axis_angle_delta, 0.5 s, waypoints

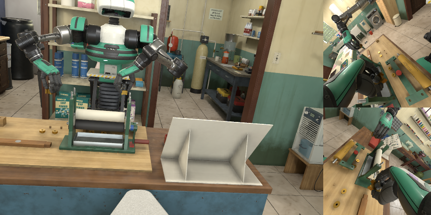R 539 -233 262, 1 -1 -100, 20 98 -1, 21, tips 16 32 123, 20 68 125, 4 68 124, -13 65 121, -27 67 109. L 465 94 267, 1 -1 -100, 0 100 -1, 21, tips 16 -30 124, 22 -67 125, 4 -66 124, -12 -63 122, -27 -64 109. Base. Camera 1789 88 630, -94 14 -31, 11 99 12

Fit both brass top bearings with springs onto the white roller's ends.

right position: 2.2 6.1 5.7; rotation: -0.02 0.01 1.00 11.3; gripper: 0.7; thumb: 0.0 2.7 -1.1; index: 0.0 -1.8 -0.6; middle: 0.0 -0.7 -0.2; ring: 0.1 -0.4 -0.1; little: 0.0 0.0 0.0
left position: 7.2 2.0 5.2; rotation: -0.08 1.00 -0.04 0.2; gripper: 0.7; thumb: 0.0 -2.9 -1.2; index: -0.1 2.0 -0.7; middle: 0.0 0.7 -0.3; ring: 0.1 0.5 -0.1; little: 0.0 0.0 0.0
base: 0.0 0.0 0.0
